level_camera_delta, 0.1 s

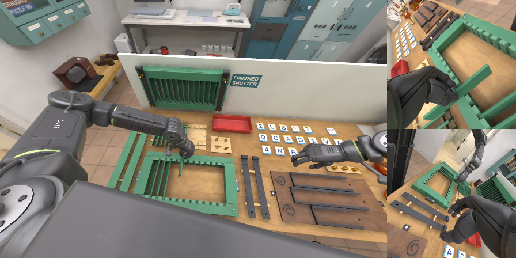R 398 457 162, 0 100 0, -97 0 26, 40, tips 13 13 104, 20 66 105, 5 66 105, -8 34 56, -18 33 50. L -50 590 256, -35 94 2, -93 -35 8, 3, tips 12 -32 104, 20 -47 105, 5 -47 105, -8 -35 48, -18 -34 43. Base. Camera 690, 0 82 57, 100 0 0

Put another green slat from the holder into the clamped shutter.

R500500500500500500501t500500500i500500500m500500500r500500500l500500500 L489500431500499517497t501487495i499506498m500506497r499499499l500499499 B500500500
